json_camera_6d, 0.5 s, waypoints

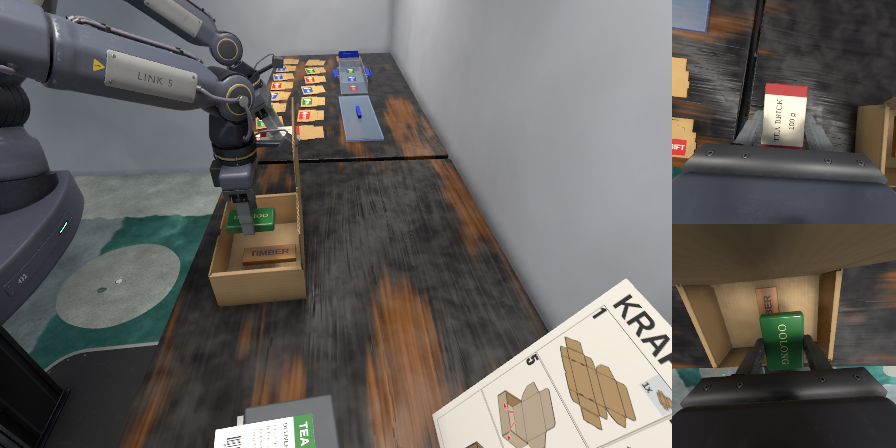R -157 -12 665, 2 79 61, 10 60 -79, 54. L -147 -238 939, 44 68 59, 10 61 -78, 58. Base. Camera 1307, -2 -79 -61
{"right": {"position": [-0.157, -0.012, 0.665], "rotation": [0.995, -0.078, 0.066, 0.100, 0.604, -0.790], "gripper": 0.054}, "left": {"position": [-0.147, -0.238, 0.939], "rotation": [0.892, -0.403, -0.203, 0.098, 0.612, -0.785], "gripper": 0.058}, "base": [0.000, 0.000, 0.000]}

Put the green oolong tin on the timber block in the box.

{"right": {"position": [-0.155, -0.019, 0.693], "rotation": [0.994, -0.083, 0.070, 0.106, 0.607, -0.788], "gripper": 0.051}, "left": {"position": [-0.147, -0.238, 0.937], "rotation": [0.893, -0.398, -0.212, 0.087, 0.613, -0.786], "gripper": 0.056}, "base": [0.000, 0.000, 0.000]}
